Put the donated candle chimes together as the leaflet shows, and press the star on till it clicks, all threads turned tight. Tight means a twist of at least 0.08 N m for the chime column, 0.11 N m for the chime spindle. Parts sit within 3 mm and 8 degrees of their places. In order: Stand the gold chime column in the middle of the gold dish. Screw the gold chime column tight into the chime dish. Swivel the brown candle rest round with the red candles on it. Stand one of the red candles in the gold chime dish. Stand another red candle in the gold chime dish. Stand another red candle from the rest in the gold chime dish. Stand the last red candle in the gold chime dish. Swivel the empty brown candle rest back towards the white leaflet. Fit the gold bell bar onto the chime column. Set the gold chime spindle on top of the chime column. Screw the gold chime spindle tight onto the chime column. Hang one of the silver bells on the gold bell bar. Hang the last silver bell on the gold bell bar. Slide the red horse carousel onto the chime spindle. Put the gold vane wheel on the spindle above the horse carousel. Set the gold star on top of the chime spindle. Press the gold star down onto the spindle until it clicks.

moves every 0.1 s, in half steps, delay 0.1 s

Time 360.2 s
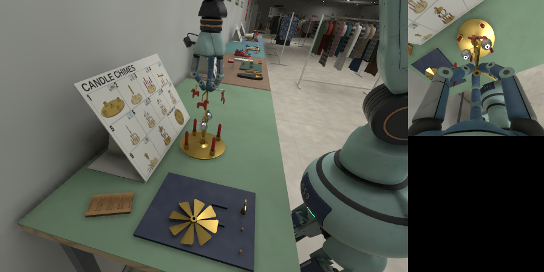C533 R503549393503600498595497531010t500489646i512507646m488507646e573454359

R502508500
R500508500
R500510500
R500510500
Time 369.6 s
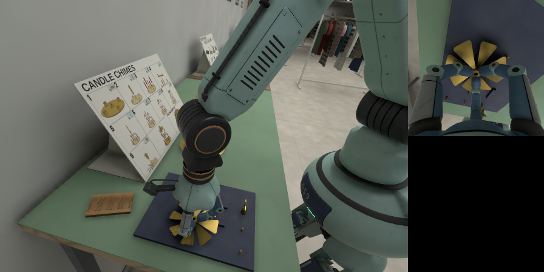C533 R499602314500600500537500593010t500487631i512507632m489506632e548471331

R500502500i489494492
hold
Rt500508495i489493492m511494492
Rt500509494i487492490m513493490
Rt500510494i486491489m514492489
Rt500511493i485491488m515492488
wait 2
R500488500
R500476500
R500460502
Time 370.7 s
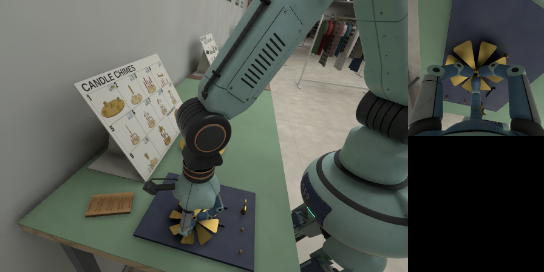C533 R499600314500600500537500593010t500487632i512507632m489506632e549470331

R501446510500498500500
R506432531500496500500
R510424555500496500500
R513418577500494500500
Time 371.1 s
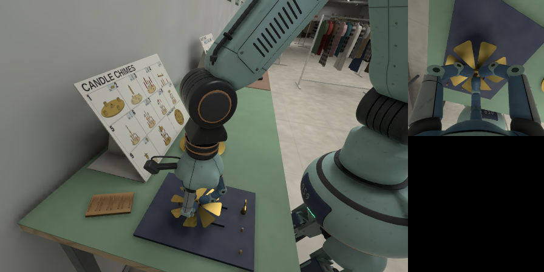C533 R501586320500600500535501594010t500487632i512507632m489506632e559461336

R514420589502492500500
R517420595502494500500
R518420596502494498500
R516422599502496498500
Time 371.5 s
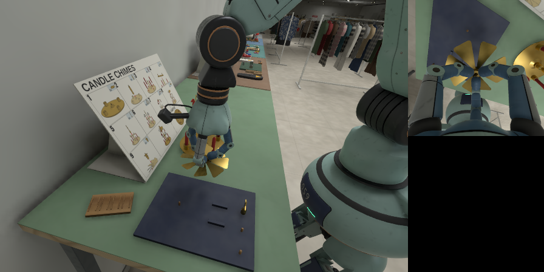C533 R504571337499600500531501595010t500487632i512507632m489506632e569455343

R514426597502500500500
R514428599502508500500
R512430603502516498500
R513436607502514498500
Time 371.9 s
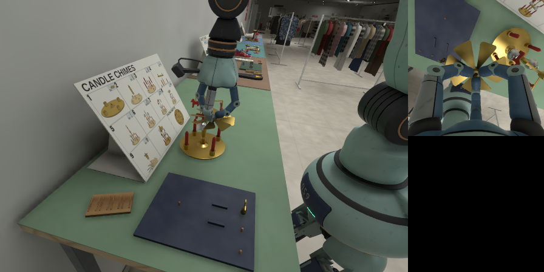C533 R507555358499600500533501594010t500487632i512507632m489506632e581450348

R511444609502510500500
R510452612
R510462612
R509490592
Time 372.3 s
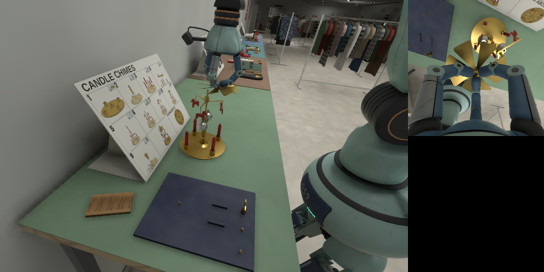C533 R510543381499600499539501592010t500487632i512507632m489506632e585449351

R505516568502498498500
R501532536
R500534512
R500522502
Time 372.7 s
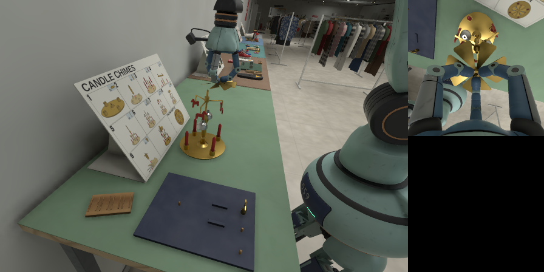C533 R511547393500600500538500592010t500487632i512507632m489506632e581450356

hold
R500500500
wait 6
R498500500
R494502499
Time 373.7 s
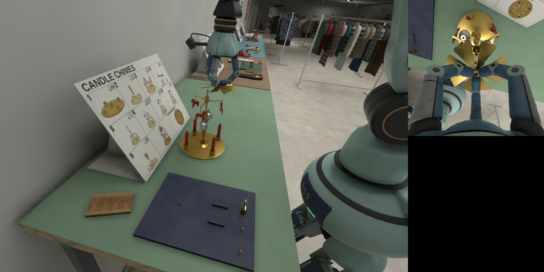C533 R511548393500600500538500592010t500487632i512507632m489506632e580451356

R490502497
R488502498500500502500
R488502498
R488502500
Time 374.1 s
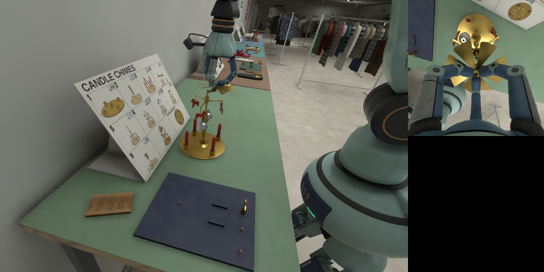C533 R509549393499600500538500592010t500487632i512507632m489506632e579451356

R488502500
R490502499
R490500497
R490500497
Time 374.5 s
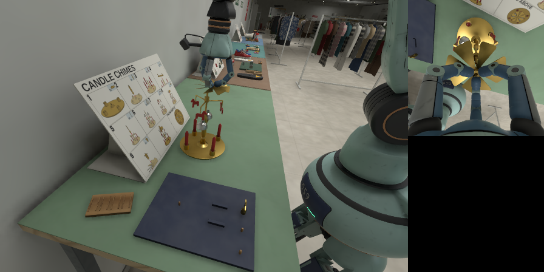C533 R506549393499600500538500592010t500487632i512507632m489506632e577452357

R488502500
R490504499
R492504499498500502500
R496502499
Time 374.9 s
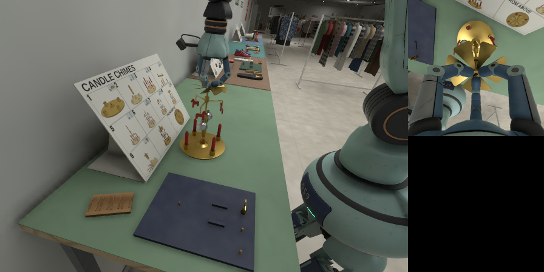C533 R504550393499600500538500592010t500487632i512507632m489506632e575453358

R500504500500500500500
R502506500
R502506500t500511492i485490487m514491488
R500506500
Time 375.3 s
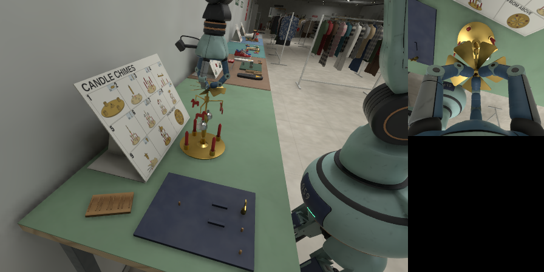C533 R504551393499600500538501592010t500487632i512507632m489506632e575453358

R500508500
R500510500
R500510500
R500510500
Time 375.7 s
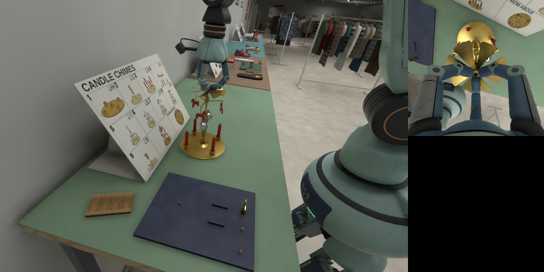C533 R504553393499600500538501592010t500487632i511507632m489506632e574453358

R500512500
R500512500
R500510500
R500510500
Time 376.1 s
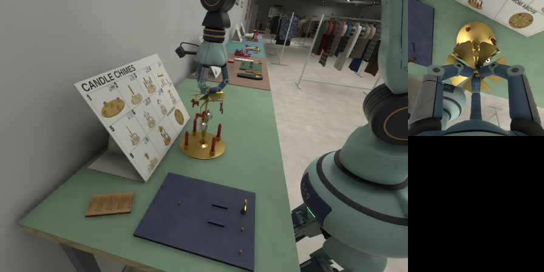C533 R504555393499600500538501592010t500487632i511507632m489506632e574454358

R500510500
R500508500
R500500500
hold
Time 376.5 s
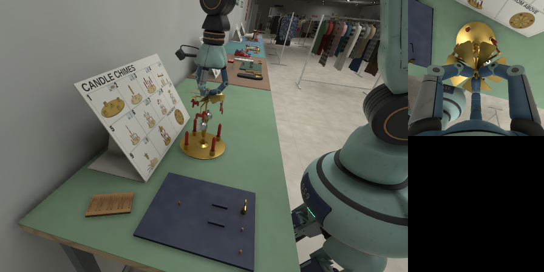C533 R504556393498600500538501592010t500487632i512507632m489506632e573454359

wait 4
Rt500508495i489492492m510493493
Rt500502499i497498498m503498498
Rt500499500i501501500m499501500
R500500500t500496500i503502500m497502500
Rt500494500i505503500m495503500
Rt500494500i505503500m494503500
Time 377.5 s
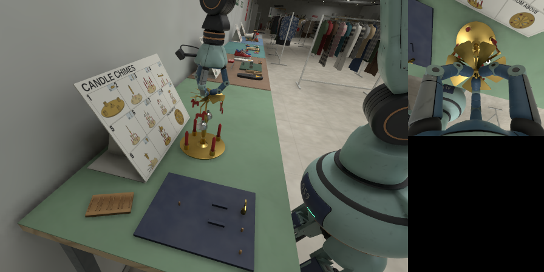C533 R504556393499600500538501592014t500484632i513508632m487507632e573454359

Rt500497501m496502501
hold
hold
hold
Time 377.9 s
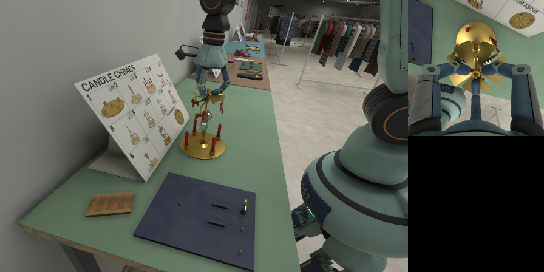C533 R504556393499600500538501592024t500480633i517510632m483510632e573454359

hold
hold
R500478500
R501460496500498500500t500497500i502501500m497502500
R512462470500482500500
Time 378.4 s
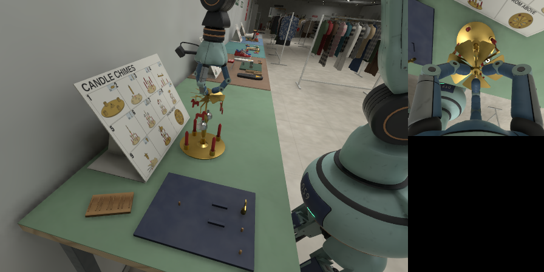C533 R504552392498600500538501593025t500480633i518510632m482510633e575453358

R524478438500464500500
R534506410500448500500
R538536398500438498500
R539552391500432498500
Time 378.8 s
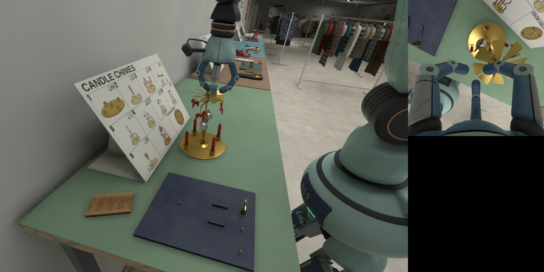C533 R510553375499600500503500600029t500477633i519511632m480512633e583449351

R541556389500430500500
R541556391500428500500
R541556391500424498500
R539556391498420498500
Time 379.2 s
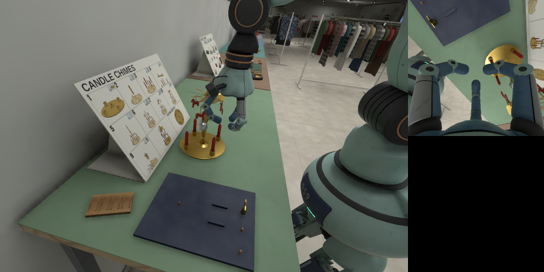C533 R519565351499600501450499587029t500477633i519511632m480512633e587448347

R540558393498420498500
R540562395498418500500
R536566400498422500500
R529570421498438498500
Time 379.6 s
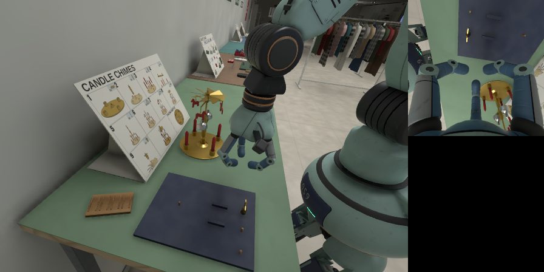C533 R528578329499600501410499543030t500477633i520511632m480512633e582450343

R519572447498456498500
R508562473498476500500
R503544492
R502524500
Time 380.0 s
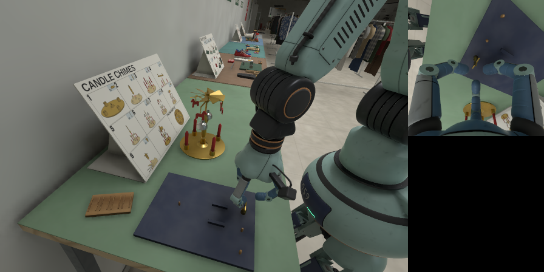C533 R530590322500600501403500524030t500477633i520511632m480512633e574453338

hold
hold
R498500500
hold
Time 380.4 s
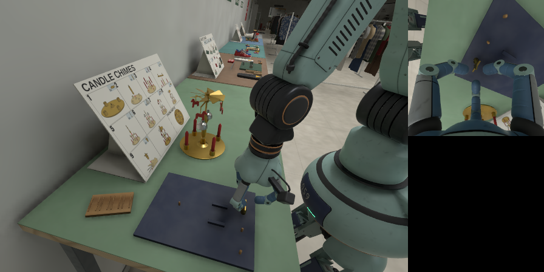C533 R530592322500600500403500524030t500477633i520511632m480512633e571454338

hold
hold
R502516500
R502532500
R500544500
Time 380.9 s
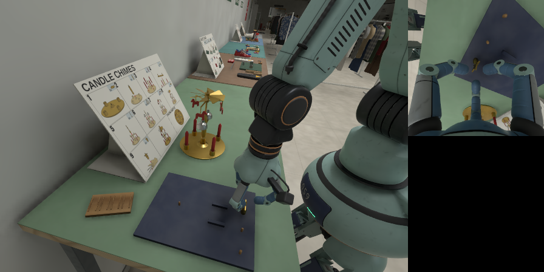C533 R530593322500600500403500524030t500477633i520511632m480512633e570455337

R498544500
R500540500
R500530500500502500500
R502518500
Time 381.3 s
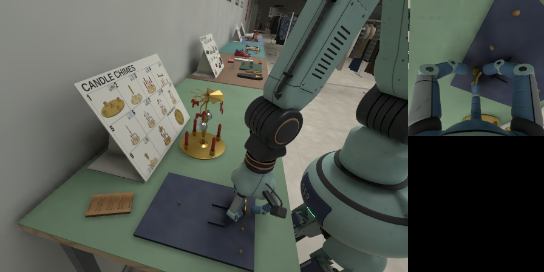C533 R530603322500600500403500524030t500477633i520511632m480512633e560461334

hold
hold
Rt500506500i496498500m504498500
hold
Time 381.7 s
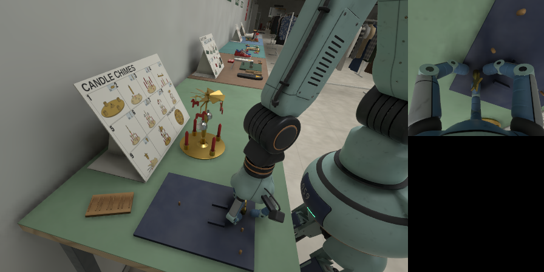C533 R530604322500600500403500525028t500479632i519511632m480511632e560461334

Rm504498500
Rt500504500i496498500m504497500
Ri496498500m504497500
Rt500503500i496498500m504497500
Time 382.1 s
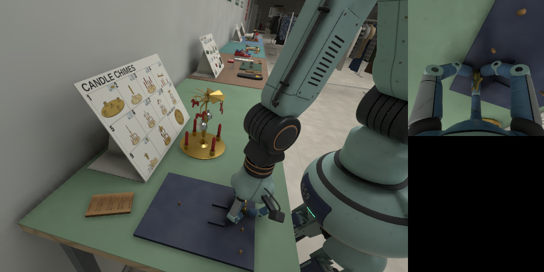C533 R530604322500600500403500525017t500484632i515509632m485509632e560461334

Rt500504500i496498500m504498500
Rt500504500i496497500m504498500
Rt500499500i500499500m504498500
Rt500502498i497498497m503498497
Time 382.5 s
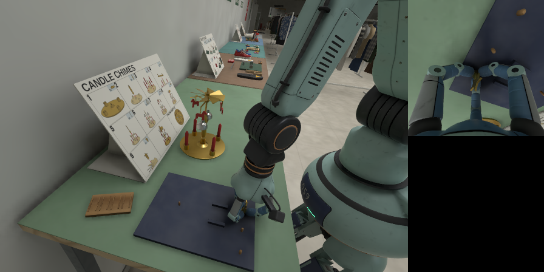C533 R530604322500600500403500525010t500488633i511507633m488507633e560461334

Rt500507495i490494492m509495492
Rt500512491i484491487m514492487
Rt500512491i484491487m515492488
Rt500511492i485491488
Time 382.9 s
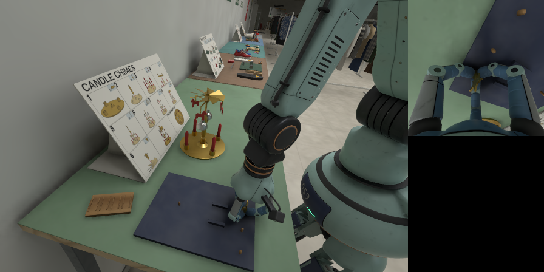C533 R530604322500600500403500525006t500489631i510506631m490505630e560461334

Rt500510493
Rm514493490
hold
hold
R500488500
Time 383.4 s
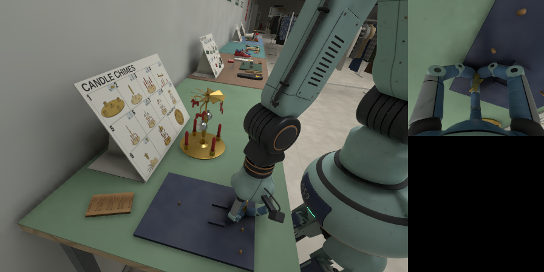C533 R530604322500600500403500525006t500489631i510506631m490504630e560461334

R500474500
R498458502
R495444509500502500500
R490430528500506498500
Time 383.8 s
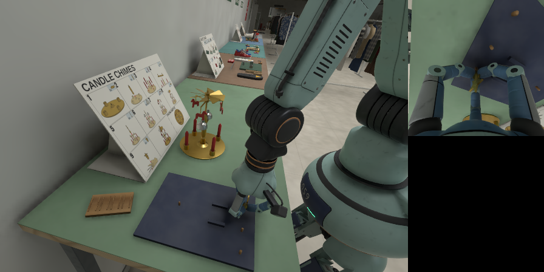C533 R530597323500600500403500525006t500489631i510506631m490504630e567456337

R482420547500508498500
R475412566500508498500
R470412577502508498500i486490488m514495490
R467416583502506498500
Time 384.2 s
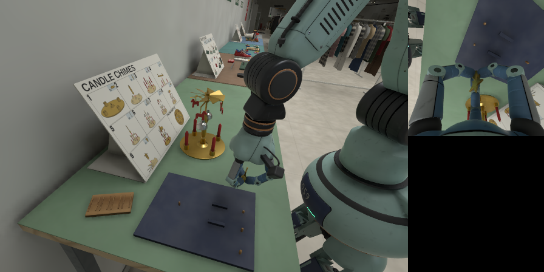C533 R526580334501600499405501530006t500489631i510506631m490504630e581450344

R466418588502504498500
R466422590
R465424594502500498500
R463430598502498498500
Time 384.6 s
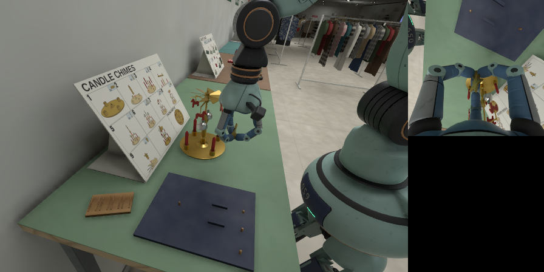C533 R519562352501600499405502532006t500489631i510506631m491505630e587448348

R462436600501496496500
R460444603499492496500
R458452607500486498500
R459462609500482498500
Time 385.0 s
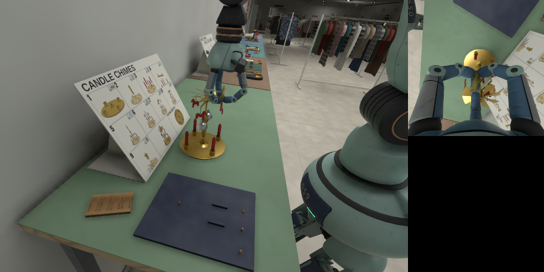C533 R511549374504600498404504528006t500489631i510506631m491505630e582450352

R458472607500482498500
R466498586500484498500
R474522562500488500500
R487536534
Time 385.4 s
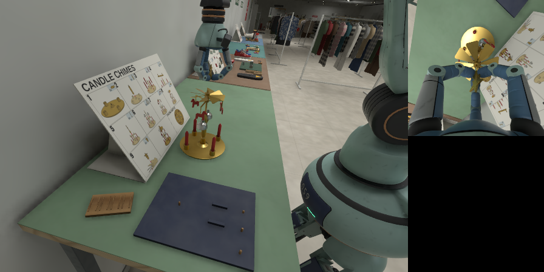C533 R504544392505600497402505517006t500489631i510506631m491505630e574454358

R497536510
R500522500
hold
hold
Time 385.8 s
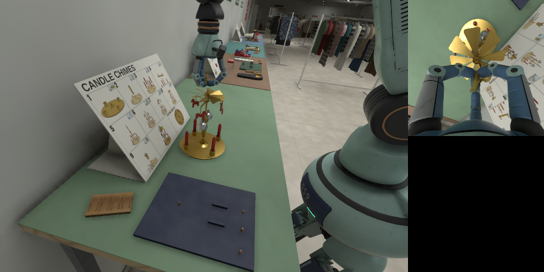C533 R502551396505600497401505514006t500489631i510506631m491505630e570456361

hold
Rt500511493i486489488m514495491
hold
hold
hold
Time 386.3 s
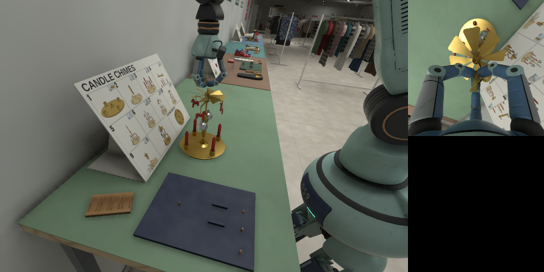C533 R502551397505600497401505514006t500489631i511505631m491505630e570456361

hold
R502500498
R503502494
R505502489
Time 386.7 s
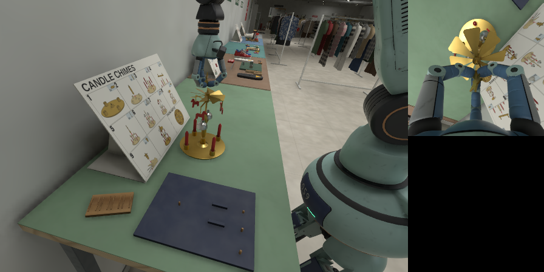C533 R502551396505600497401505514006t500489631i511505631m491505631e570456361

R505502489498498500500
R505502489
R505502491
R505502489
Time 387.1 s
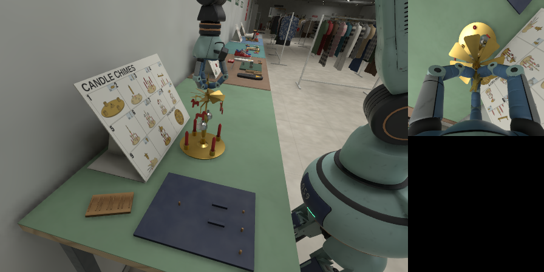C533 R503552394505600496401505513006t500489631i511505631m491505631e571455360

R503504492
R503504494
R502506498
R500506500
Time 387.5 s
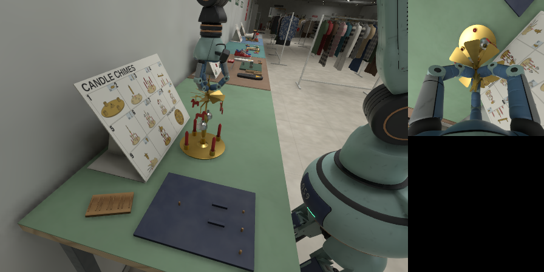C533 R504552392505600496401505514006t500489631i511505631m491505631e572455360

R498506502t500511492i484491487m512494491
R498506502
R500508500
R500500500
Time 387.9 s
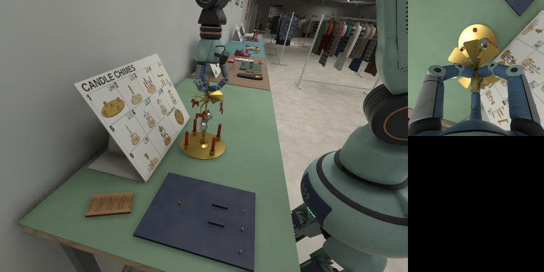C533 R504553392504600496401505513006t500489631i511506631m491504630e571455360

R500498500
hold
hold
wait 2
R500502500
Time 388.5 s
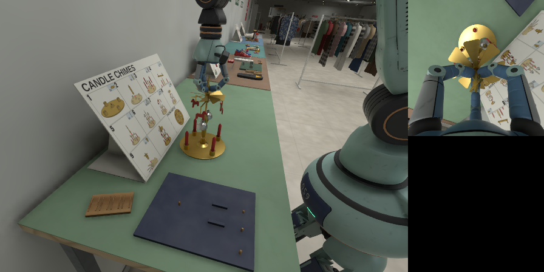C533 R504553392505600496401505514006t500489631i510506631m491504630e571455360

R500504500
R500508500i485489487m513495492
R500510500
R500510500
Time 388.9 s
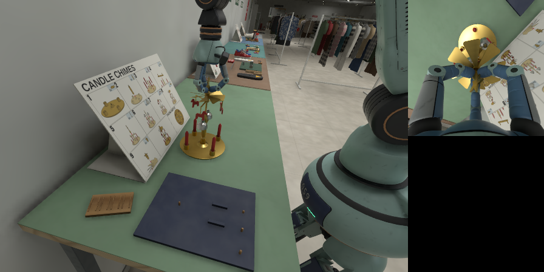C533 R504554393505600496401505513006t500489631i510506631m491504630e571455360

hold
hold
R500502498
R500506498t501515488i480487481m518492486
R500508500t501516488i479487480m519492485
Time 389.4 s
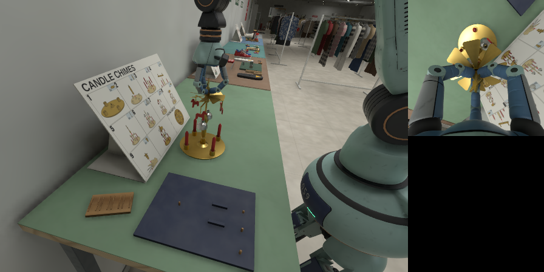C533 R504555393505600496401505514006t500489631i510506631m491504631e570455360

R500508500i479486480
R500510498
R500512498
R500514498
R500516498
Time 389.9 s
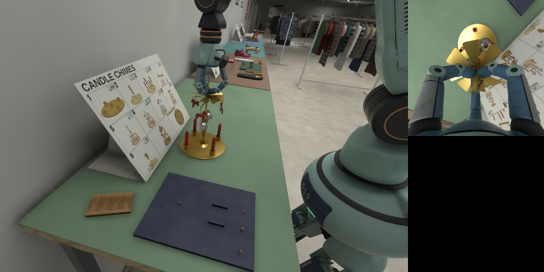C533 R504556393504600497401504513005t500490629i510505629m491504629e570455360

hold
Rt500514490i479488483m519490484
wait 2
R500508500t500508496i488493493m511495493
R500502500t500500501i499499500m501500500
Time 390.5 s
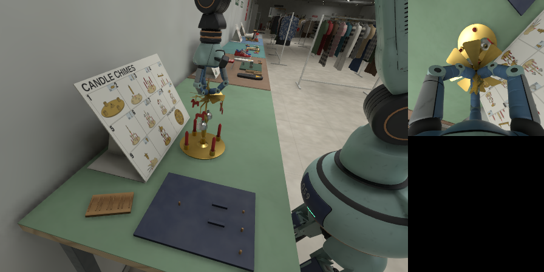C533 R504556393504600496401505513005t500490629i510506629m491503629e570455360

R500502500t500498500i501500500m499501500
R500502500t500496500i503501500m498502500
R500494500503502504500t500492501i506503500m494504501
R500484498505502505500t500491502i507504502m492506502
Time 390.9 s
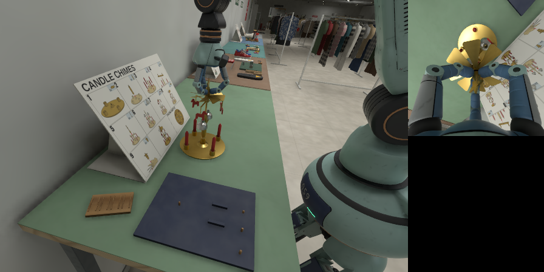C533 R504555393503600497401504514013t500485631i513507630m488506630e571455360

R500480498505500505500m493506502
R500482498503500506500t500498501i503502502m496503502
R500490500503500504500
hold
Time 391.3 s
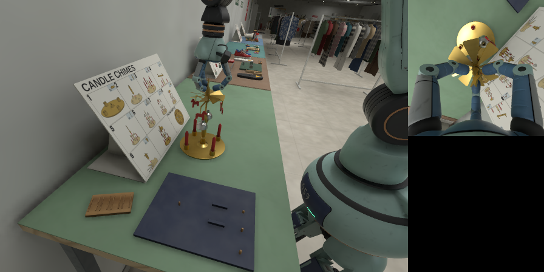C533 R504552392500600499401500514027t500479632i519510632m482511632e574454358

hold
Rt500506500i496498500m504498500
hold
Rt500505500i496498500m504498500
Rt500504500i496498500m504498500
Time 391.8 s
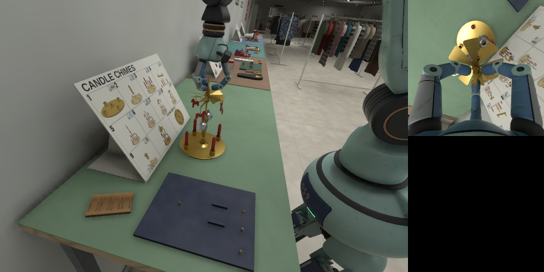C533 R504552393500600500401500514019t500484633i516509632m484509632e574453358

Rt500503500i496498500m504498500
Rt500503500i496498500m504498500
Rt500504500i496497500m504497500
R500500500t500499500i500499500m500499500
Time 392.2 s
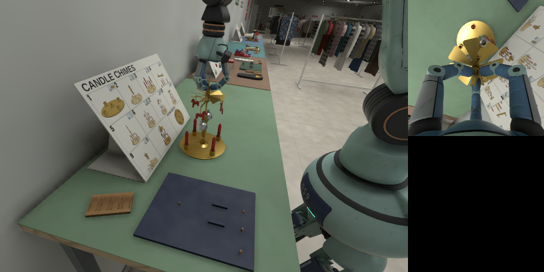C533 R503552393500600500401500514011t500487633i512507633m488507633e574453358

Rt500505496i493495494m507495494
Rt500511491i485491487m514491487
R500500500t500515488i481489482m518489483
Ri484490486m517489485
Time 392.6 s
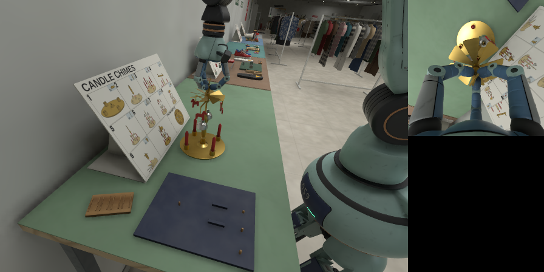C533 R504552393500600500401500514007t500488632i509506631m490506631e574453358

hold
Rt500515488
hold
Rt500512491i488492490m513491489
Rt500511492i490493492m511492491
Rt500512491i488492490m512491489
R500502500t500513490i487491489m513490488
R500506500
